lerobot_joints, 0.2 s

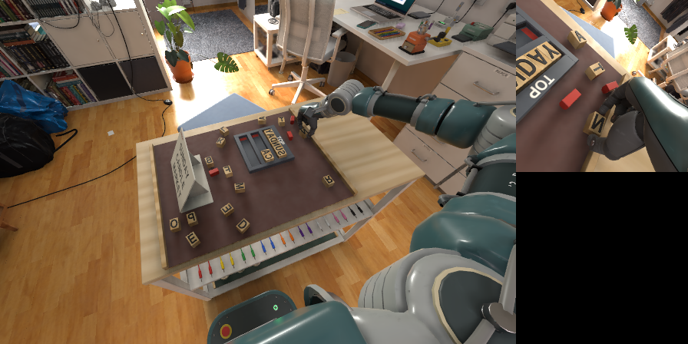R joints 86 73 -103 90 78 -37 17, 579 -394 35, 0 0 -100, 99 11 0, 21, tips 15 22 124, 15 72 125, 6 43 74, -10 41 66, -22 39 60. Torso joints 578. Base. Camera 121 -32 549, 54 -21 -81, -36 -93 0
{"j1.pos": 85.8, "j2.pos": 73.5, "j3.pos": -102.8, "j4.pos": 89.9, "j5.pos": 78.1, "j6.pos": -36.9, "j7.pos": 17.0, "grip.pos": 22, "thumb_x.pos": 14.8, "thumb_y.pos": 22.1, "thumb_z.pos": 124.4, "index_x.pos": 14.9, "index_y.pos": 72.4, "index_z.pos": 125.3, "middle_x.pos": 6.0, "middle_y.pos": 43.3, "middle_z.pos": 74.1, "ring_x.pos": -10.1, "ring_y.pos": 40.6, "ring_z.pos": 65.8, "little_x.pos": -21.6, "little_y.pos": 38.7, "little_z.pos": 59.8, "t1.pos": 577.8, "forward.pos": 0.0, "left.pos": 0.0, "turn_left.pos": 0.0}

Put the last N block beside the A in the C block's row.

{"j1.pos": 85.5, "j2.pos": 73.4, "j3.pos": -102.8, "j4.pos": 89.9, "j5.pos": 77.7, "j6.pos": -36.5, "j7.pos": 17.3, "grip.pos": 15, "thumb_x.pos": 14.7, "thumb_y.pos": 25.8, "thumb_z.pos": 124.4, "index_x.pos": 14.8, "index_y.pos": 67.5, "index_z.pos": 125.3, "middle_x.pos": 6.0, "middle_y.pos": 43.8, "middle_z.pos": 74.0, "ring_x.pos": -10.2, "ring_y.pos": 40.6, "ring_z.pos": 65.8, "little_x.pos": -21.3, "little_y.pos": 38.6, "little_z.pos": 59.9, "t1.pos": 577.8, "forward.pos": -0.2, "left.pos": 0.1, "turn_left.pos": 0.0}
